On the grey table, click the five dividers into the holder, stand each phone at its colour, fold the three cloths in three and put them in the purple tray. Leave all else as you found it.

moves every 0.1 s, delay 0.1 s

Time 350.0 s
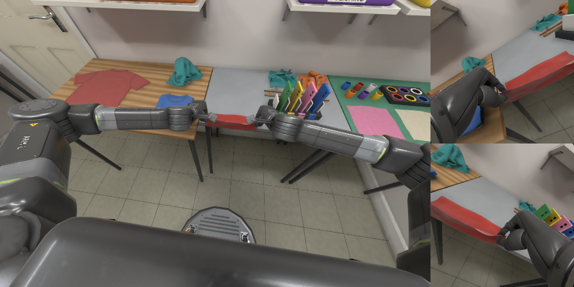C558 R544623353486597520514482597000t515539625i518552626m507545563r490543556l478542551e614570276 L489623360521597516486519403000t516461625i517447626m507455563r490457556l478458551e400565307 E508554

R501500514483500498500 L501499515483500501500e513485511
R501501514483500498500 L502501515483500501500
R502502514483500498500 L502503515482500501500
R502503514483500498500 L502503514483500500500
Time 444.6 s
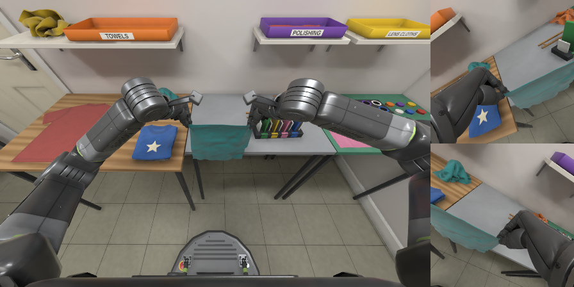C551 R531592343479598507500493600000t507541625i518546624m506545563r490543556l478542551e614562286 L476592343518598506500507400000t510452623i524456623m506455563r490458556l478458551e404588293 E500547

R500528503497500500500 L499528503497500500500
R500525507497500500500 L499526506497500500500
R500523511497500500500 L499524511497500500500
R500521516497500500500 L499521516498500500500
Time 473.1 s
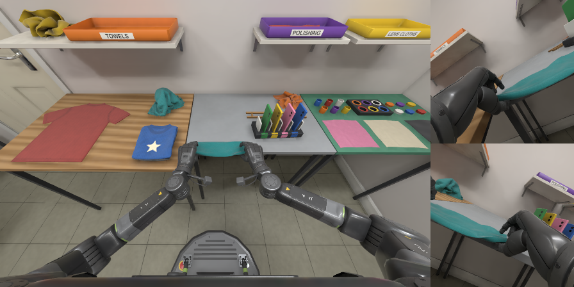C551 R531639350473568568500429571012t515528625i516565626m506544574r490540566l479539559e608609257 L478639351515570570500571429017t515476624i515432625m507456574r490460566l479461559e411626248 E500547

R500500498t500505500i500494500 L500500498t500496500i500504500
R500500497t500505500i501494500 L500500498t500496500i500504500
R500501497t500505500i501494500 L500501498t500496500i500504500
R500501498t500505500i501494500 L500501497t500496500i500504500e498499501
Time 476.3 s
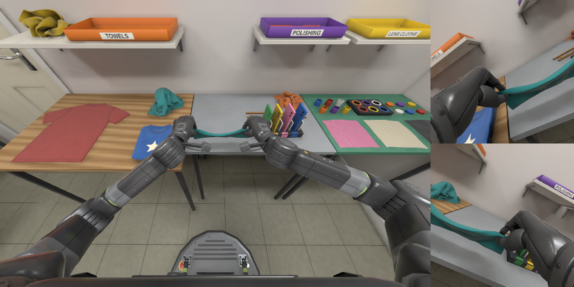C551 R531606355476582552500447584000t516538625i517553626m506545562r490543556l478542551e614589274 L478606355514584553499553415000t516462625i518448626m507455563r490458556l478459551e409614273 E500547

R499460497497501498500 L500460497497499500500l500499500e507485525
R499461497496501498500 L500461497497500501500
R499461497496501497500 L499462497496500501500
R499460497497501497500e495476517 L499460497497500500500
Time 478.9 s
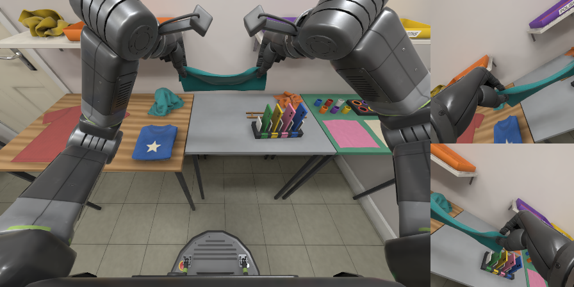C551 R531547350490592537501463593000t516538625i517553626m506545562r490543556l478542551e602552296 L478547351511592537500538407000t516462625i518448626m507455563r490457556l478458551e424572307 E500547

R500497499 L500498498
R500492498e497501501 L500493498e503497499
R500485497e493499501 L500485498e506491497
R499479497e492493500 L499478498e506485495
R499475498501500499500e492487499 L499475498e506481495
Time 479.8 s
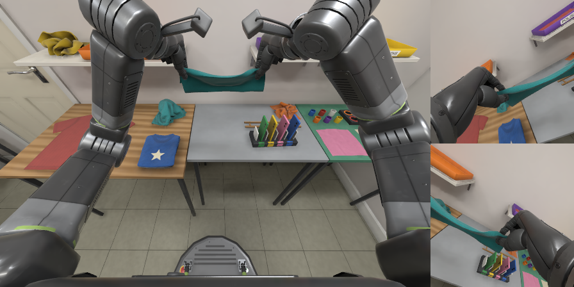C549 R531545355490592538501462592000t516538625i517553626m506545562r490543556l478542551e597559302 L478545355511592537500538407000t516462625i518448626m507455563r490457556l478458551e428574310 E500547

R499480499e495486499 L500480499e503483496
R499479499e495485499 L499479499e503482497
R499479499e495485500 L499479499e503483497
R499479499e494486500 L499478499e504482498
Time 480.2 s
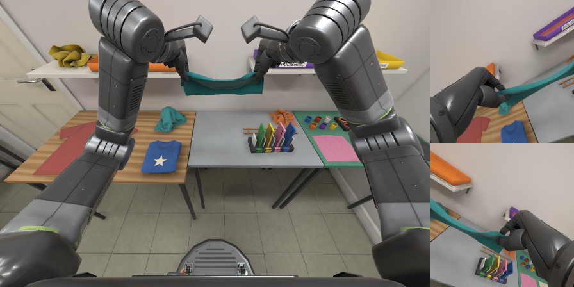C548 R531546357490592538501462592000t516538625i517553626m506545562r490543556l478542551e595562304 L478546358510592537500538407000t516462625i518448626m507455563r490457556l478458551e429576311 E500547

R500479499e493487501 L500479499e505483498
R500483500e494490501 L500484499e505487497
R500489499e494496500 L500489499e505493497
R499496499e494502501 L499495499e504499498
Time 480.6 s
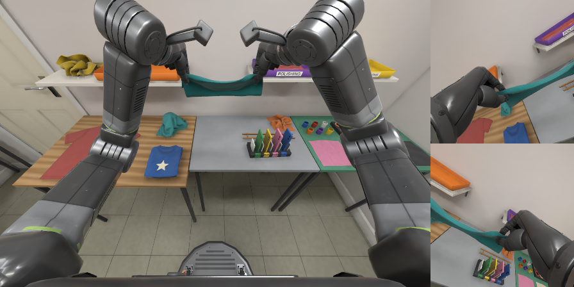C547 R531548359490592538501462592000t516538625i517553626m506545562r490543556l478542551e591567305 L478548359511592537500538407000t516462625i518448626m507455563r490457556l478458551e432579311 E500547

hold
hold
R500497498500500500500
hold
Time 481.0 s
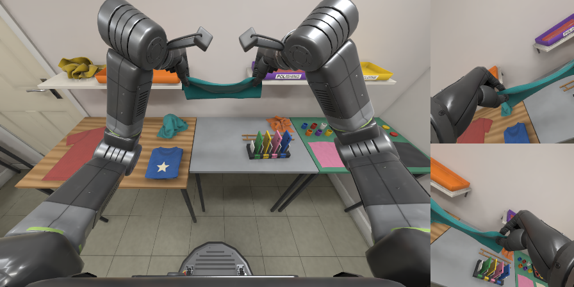C547 R531549359490592538501462593000t516538625i517553626m506545562r490543556l478542551e591569305 L478549359511592537500538407000t516462625i518448626m507455563r490457556l478458551e433580311 E500547

hold
hold
hold
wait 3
B505500500
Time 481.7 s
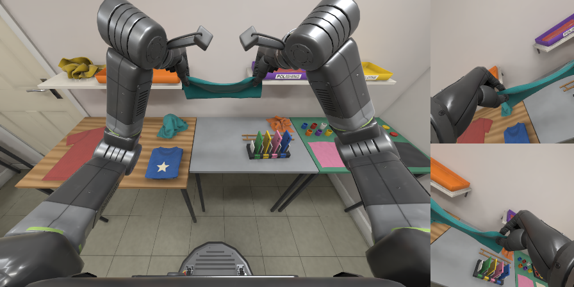C547 R531549359490592538501462593000t516538625i517553626m506545562r490543556l478542551e591569305 L478549359511592537500538407000t516462625i518448626m507455563r490457556l478458551e433580311 E500547

B516499500
B529498500
B539498500
B544498499
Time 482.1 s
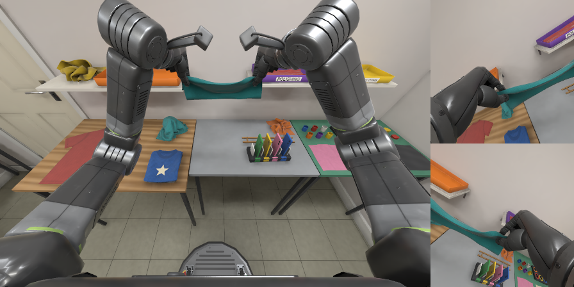C547 R531548359490592538501461592000t516538625i517553626m506545562r490543556l478542551e591569306 L478548360511592538500538408000t516462625i518448626m507455563r490457556l478458551e433580311 E500547

B543498499
B538498500
B527499500
B513499500
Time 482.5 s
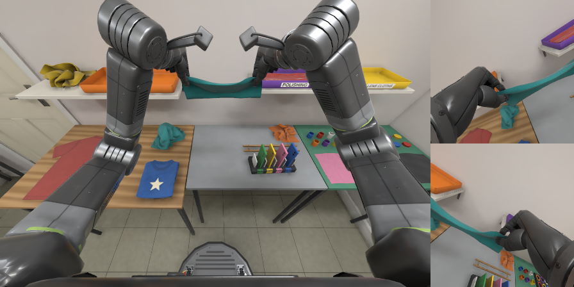C548 R531549358490592537501463593000t516538625i517553626m506545562r490543556l478542551e590568301 L478549358510592537500537407000t516462625i518448626m507455563r490457556l478458551e432580307 E500547

B503497500
B503491500
B508482499
B513472499
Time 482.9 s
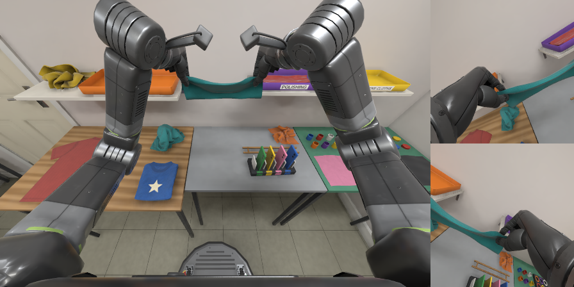C547 R531547358490592538500461592000t516538625i517553626m506545562r490543556l478542551e591568306 L478548358511592538500539408000t516462625i518448626m507455563r490457556l478458551e433580312 E500547

B517464500
B521457500
B524452500
B526447500
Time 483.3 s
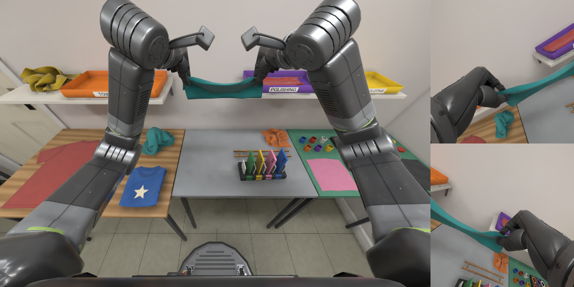C547 R532549359490592537501462593000t516538625i517553626m506545562r490543556l478542551e589569303 L479549359511592537500537407000t516462625i518448626m507455563r490457556l478458551e431580309 E500547

B527444500
B528441499
B529439499
B529439499
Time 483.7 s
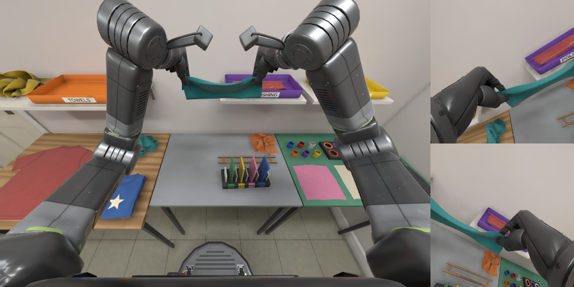C547 R531548359490592538500462593000t516538625i517553626m506545562r490543556l478542551e588569304 L478549359511592538500538407000t516462625i518448626m507455563r490457556l478458551e430580309 E500547

B528440500
B528442500
B526446500
B523452499
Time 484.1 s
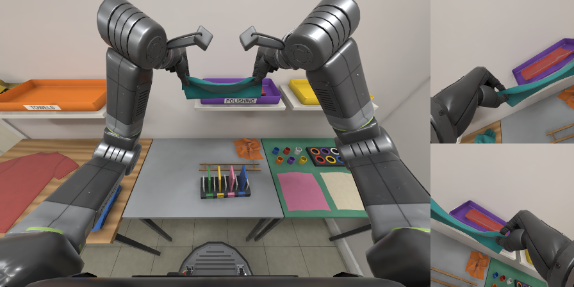C547 R531549358489592538501462593000t516538625i517553626m506545562r490543556l478542551e587568304 L478549359510592537500538407000t516462625i518448626m507455563r490457556l478458551e429580309 E500547

B520458499
B517465500
B513472500
B509481500
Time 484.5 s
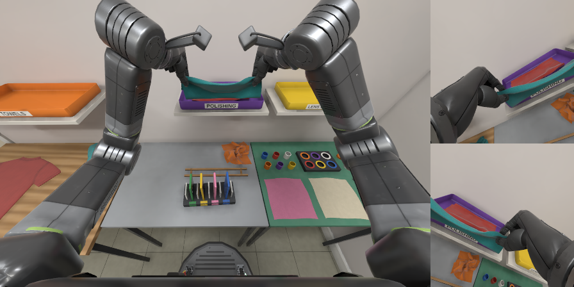C547 R530549358490592537501462593000t516538625i517553626m506545562r490543556l478542551e588568304 L477549359510592537500538407000t516462625i518448626m507455563r490457556l478458551e430580309 E500547

B505490500
hold
hold
hold
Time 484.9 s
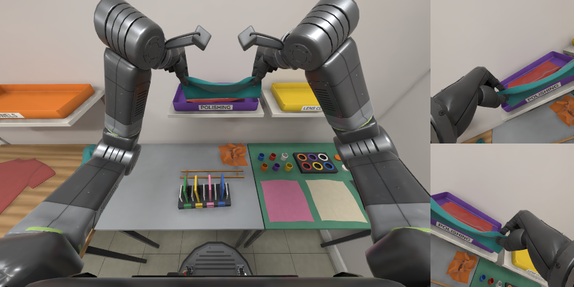C547 R530549358490592538501462593000t516538625i517553626m506545562r490543556l478542551e589568305 L477549358510592537500538407000t516462625i518448626m507455563r490457556l478458551e431580310 E500547

hold
hold
hold
hold
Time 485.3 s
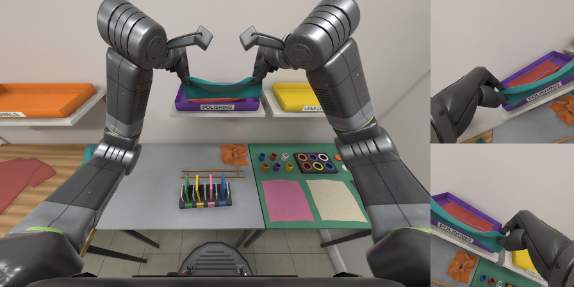C547 R531549359490592538501462593000t516538625i517553626m506545562r490543556l478542551e591569305 L478549359510592537500538407000t516462625i518448626m507455563r490457556l478458551e432580311 E500547

hold
hold
R498499503501500500500 L498499503501500500500
R498500510502500500500 L498500509502500500500e490498499
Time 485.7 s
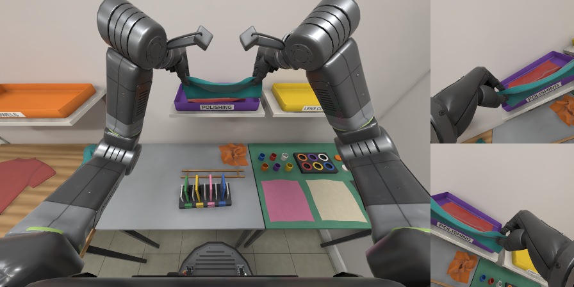C547 R531549359490592538501462593000t516538625i517553626m506545562r490543556l478542551e591569305 L478549359511592538500538407000t516462625i518448626m507455563r490457556l478458551e433580311 E500547

R498501516502500500500 L497501515502500500500e484496499
R497501519503500500500 L495501519503500500500e487498498
R496500522504500500500 L495501522504500500500e493502498
R496500523504500500500 L495501524504500500500
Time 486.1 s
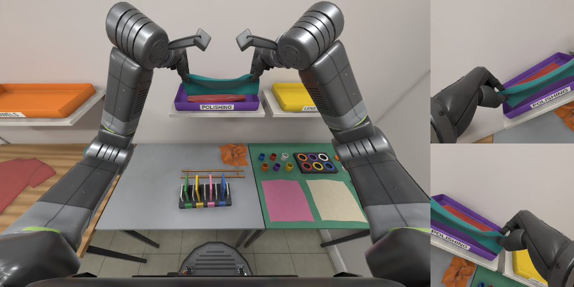C547 R530549366490591541501459591000t516538625i517553626m506545562r490543556l478542551e590569305 L477549367510591541500541409000t516462625i518448626m507455563r490457556l478458551e428579310 E500547

R496501524505500500500 L495502525504500500500
R496501525505500500500 L496501525505500499500
R496501525504499500500 L496501524505500499500
R496501525504499500500 L495501525505500500500
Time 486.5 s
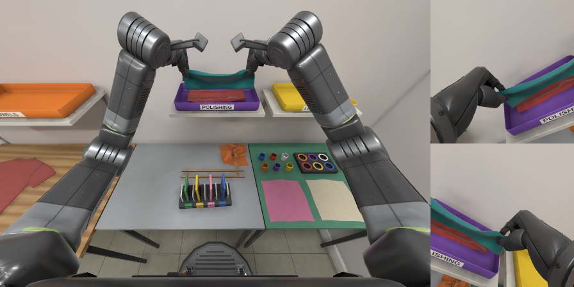C547 R529550378490588546500454589000t516538625i517553626m506545562r490543556l478542551e587570306 L475550378511588546500546411000t516462625i518448626m507455563r490457556l478458551e427580310 E500547

R496501525505500500500 L495501525504499500500e504503500
R497502525505500500500 L495502524504499500500e505503500
R498505523505500500500 L497505523505500500500
R498508522506500500500 L498508522506500500500
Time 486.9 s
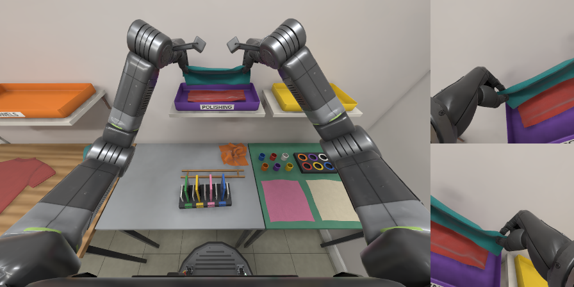C547 R527551390490585551500448586000t516538625i517553626m506545562r490543556l478542551e584571307 L473551390510585551500551414000t516462625i518448626m507455563r490457556l478458551e428581309 E500547

R498512520507500500500 L499513520507500500500
R499515518507500500500 L499515518507500500500
R500515516506500500500 L499515516507500500500
R500514515506500501500 L500513514506500500500
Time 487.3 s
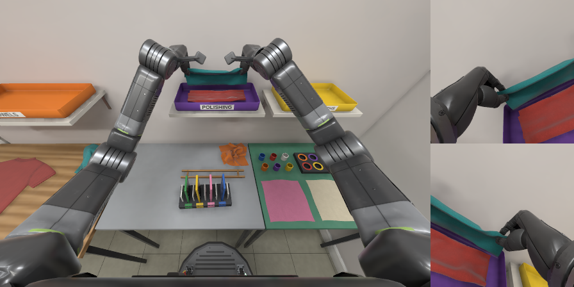C547 R527557399490580559499441581000t516538625i517553626m506545562r490543556l478542551e582575307 L473557399510580559500559419000t516462625i518448626m507455563r490457556l478458551e428585308 E500547

R500511512505500501500 L500511511505500500500
R500508508504500500500 L500508508504500500500
R499503503 L500504504
L500500500
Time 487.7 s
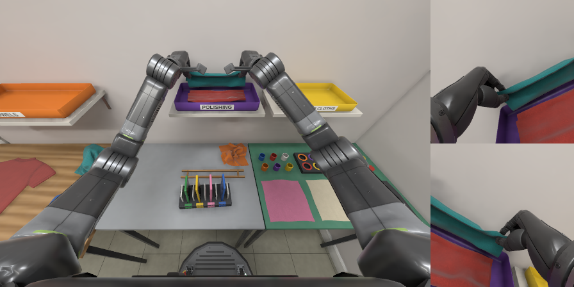C547 R527562404490576564500436577000t516538625i517553626m506545562r490543556l478542551e582579306 L473562404510576564500564423000t516462625i518448626m507455563r490457556l478458551e428589306 E500547

hold
hold
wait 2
R501498499
hold
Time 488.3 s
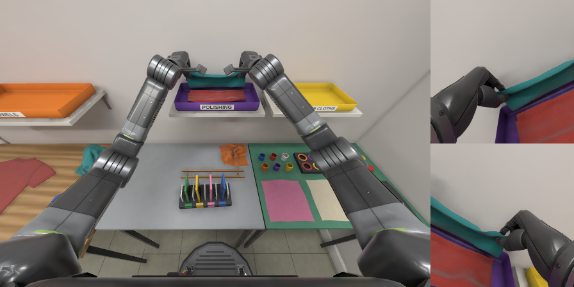C547 R527562404490576564500436577000t516538625i517553626m506545562r490543556l478542551e581580306 L473562404510576564500564423000t516462625i518448626m507455563r490457556l478458551e428589306 E500547

R501498499
hold
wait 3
R500501499 L500501499
R500504498e502500499 L500504498
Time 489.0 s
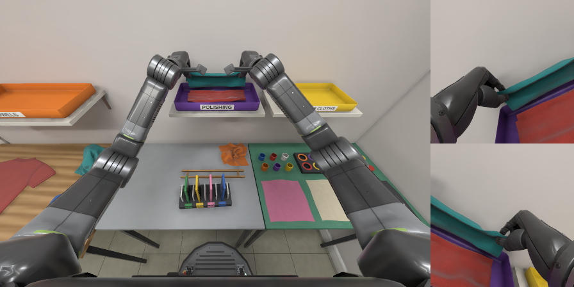C547 R527562404490576564500436577000t516538625i517553626m506545562r490543556l478542551e581579306 L473562404510576564500564423000t516462625i518448626m507455563r490457556l478458551e428589306 E500547

R500506498 L500506498
R500507497 L499507497
R499508494499500500500 L500507494499500500500
R499507491497500500500 L500507492497500500500
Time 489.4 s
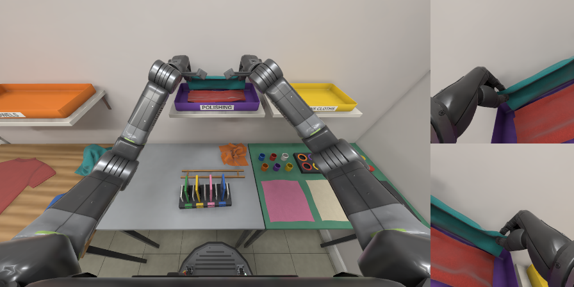C547 R527565404490576564500436577000t516538625i517553626m506545562r490543556l478542551e582581305 L473565404510576564500564423000t516462625i518448626m507455563r490457556l478458551e428591305 E500547

R500505490496500500500 L500505490496500500500
R501504489495500500500 L499505488495500500500
R501504488495500500500 L499504488495500500500
R500505488495500500500 L500505489495500500500
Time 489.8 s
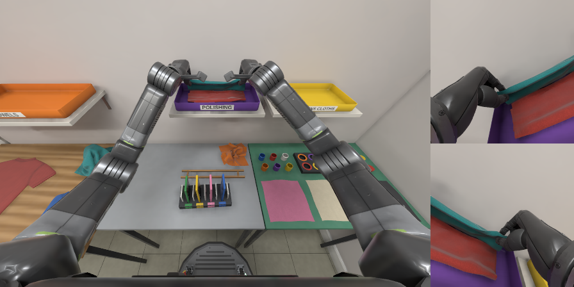C547 R527568400489580559500441581000t516538625i517553626m506545562r490543556l478542551e584582304 L473568400510580559500559419000t516462625i518448626m507455563r490457556l478458551e427592304 E500547

R500505489494500500500 L500505489494500500500
R500505489494500500500 L500506489494500500500
R500505489495500499500 L500506489494500500500
R499506489495500499500 L500506489495500500500
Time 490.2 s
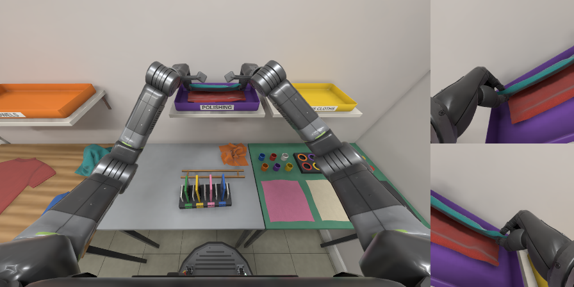C547 R527571395489585552500448585000t516538625i517553626m506545562r490543556l478542551e585582304 L473571395510585552500552415000t516462625i518448626m507455563r490457556l478458551e427593304 E500547

R499506491495500500500 L499505490496500500500
R500505492496500500500 L499505492496500500500
R500504493497500500500 L500504493497500500500
R500503494498500500500 L500503494498500500500
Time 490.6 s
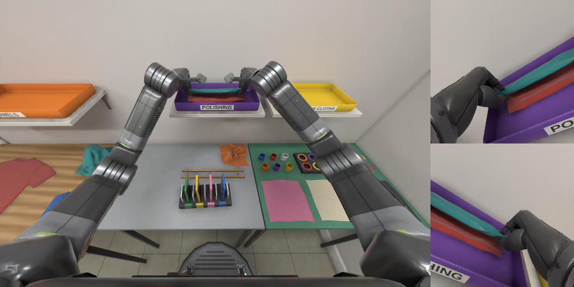C547 R527574392490588547500453588000t516538625i517553626m506545562r490543556l478542551e585583303 L473574391510588546500547412000t516462625i518448626m507455563r490457556l478458551e426594303 E500547

hold
hold
R500499499
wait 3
Rt500514495i501487495m500500501 L500498499t501486495i501513495m500500501
R500498499t500505498i500496498m500499505r500499503l501498502 Lt500495497i499504498m500501505r500502504l500501501
R500497498t500494499i499508499m500499509r500499504l501498506 L500497498t500505499i498492500m500499507r500504505l501501504
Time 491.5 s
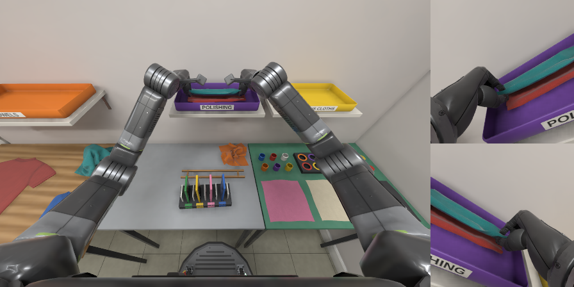C547 R527575391490588545500454589000t516538625i517553626m506545562r490543556l478542551e585583303 L473575390510589545500546411000t516462625i518448626m507455563r490457556l478458551e426594303 E500547

R500496498t500490500i499513500m500500507r500498506 L500496498t500510499i498487499m500501509r500502509l501502505
R500496497499500500500t500488500i499513500m500500505r500499504l500499504 L500496497499500500500t500510500i499486499m500501507
R500496496498500500500t500493500i499508500 L500496496498500500500i499491500r500500504
R499496494498500500500i500502500m500500502r500500502l500500502 L500496495498500500500t500502500i500497500r500500502l500500502
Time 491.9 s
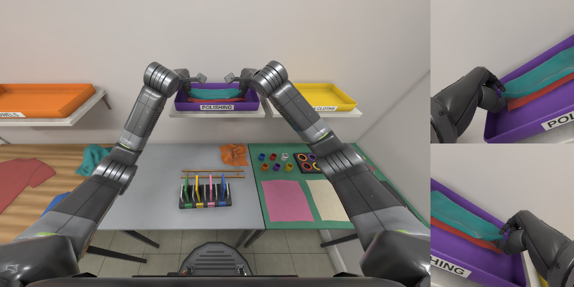C547 R527574390490589545500455589010t515530625i516564626m506544571r490541562l479540557e585583303 L473574390510589545500545411009t515470624i515437625m507456572r490460564l479460556e426594303 E500547

R499496494498500500500m500500502r500500502l500500502 L500496494498500500500
R500496493497500500500i500499500r500500502 L500497492497500500500i500501500l500500502
R500496492r500500502 L500497492
R500496492498500500500 L499496493498500500500l500500501
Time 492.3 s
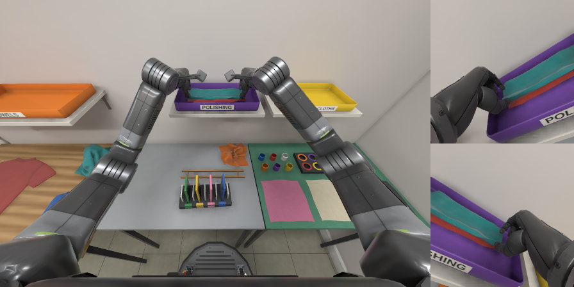C547 R527573388490590541500458591013t516527624i516566626m506544574r490540564l478539559e585581304 L473573388510590542500542409012t515472624i515434625m507457574r490460566l478460558e427593304 E500547

R500496493498500500500 L499496493498500500500
R500496496
R500498498499500500500 L500498498499500500500l501501501
hold
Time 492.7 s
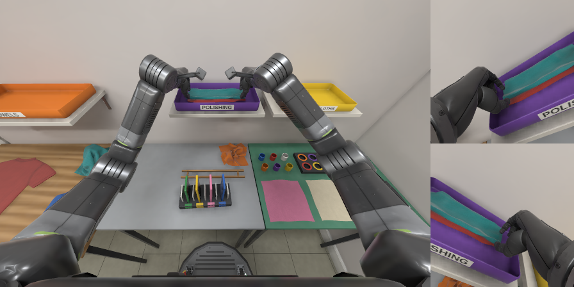C547 R527572386490591539500460592013t516527624i516566626m506544574r490540566l478539559e586581304 L473572386510591539500540408012t515472624i515434625m507457574r490460566l478460559e427592304 E500547

hold
R500494497499500500500 L500494497499500500500
R499489494498500500500 L500488494498500499500
R500485489497500500500e499487505 L500485489497500499500
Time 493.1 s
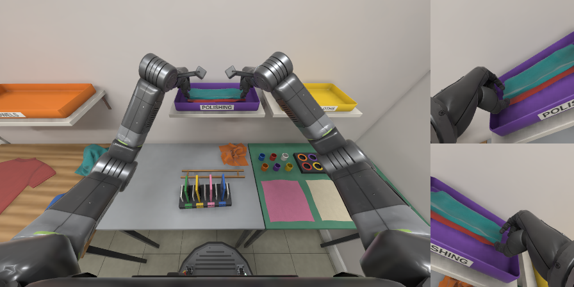C547 R527571385489592538500462592013t516527624i516566626m506544574r490540566l478539559e585580304 L473572385510592538500538408012t515472624i515434625m507457574r490460566l479461559e427591305 E500547

R500484485496500500500e501487504 L500485485496500500500
R500486479496500500500 L500485479496500500500
R500488474497500500500 L500488474497500500500
R500492472497500500500 L500492471497500500500
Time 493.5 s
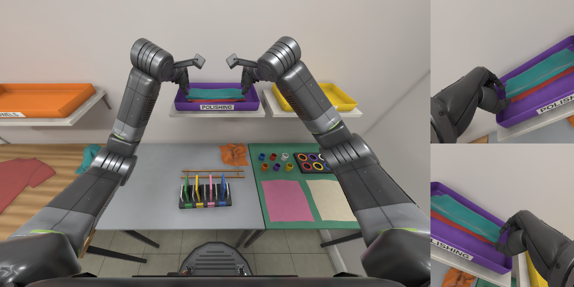C547 R527565379489594533500466594013t516527624i516566626m506544574r490540566l478539559e586576305 L473566379511594533500534406012t515472624i515434625m507457574r490460566l479461559e428587307 E500547

R500495471 L500496470e495500499
R500500470498500500500 L500500471498500500500
R500504470498500499500 L500504471498500500500
R500505473498500499500 L500504473498500500500
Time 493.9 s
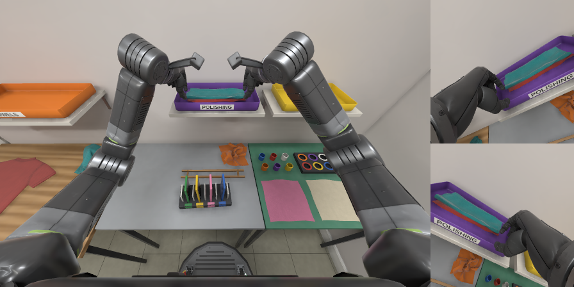C547 R527564367489595531500469595013t516527624i516566626m506544574r490540566l478539559e588576304 L473564367511595531500531405012t515472624i515434625m507457574r490460566l479461559e426588306 E500547

R500504476498500500500 L500504476498500501500
R500503480498500500500 L500503480498500500500
R500503485 L500503485
R500501492499500500500 L499501492
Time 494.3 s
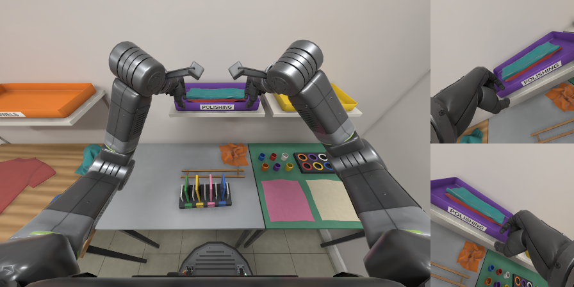C547 R527566357490595528500471596013t516527624i516566626m506544574r490540566l478539559e590578303 L473566357511595528501529404012t515472624i515434625m507457574r490460566l479461559e425591305 E500547

hold
L500499499
R499499499
hold
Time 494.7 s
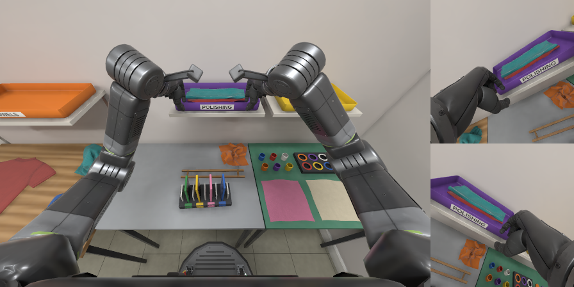C547 R527566355490596528500472596013t516527624i516566626m506544574r490540566l478539559e590579303 L473567355511595528501528404012t515472624i515434625m507457574r490460566l479461559e425592304 E500547

hold
R499498498
hold
R499499498
hold
